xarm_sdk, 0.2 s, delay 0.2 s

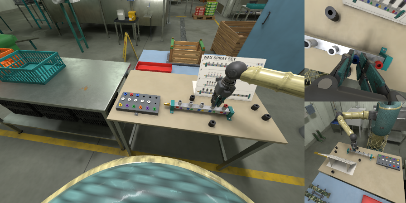R 665 -313 76, 0 1 -100, -1 -100 -1, 18. Base. Camera 128 11 618, 66 10 -74, 15 -99 0
arm.set_servo_cartesian([664.8, -312.9, 76.2, -179.5, -0.1, -0.3])
arm.set_gripper_position(139)
base.move(0.0, 0.0, 0.0)

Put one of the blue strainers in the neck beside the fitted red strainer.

arm.set_servo_cartesian([665.3, -312.9, 67.7, -179.5, -0.1, -0.3])
arm.set_gripper_position(79)
base.move(0.1, 0.0, 0.0)
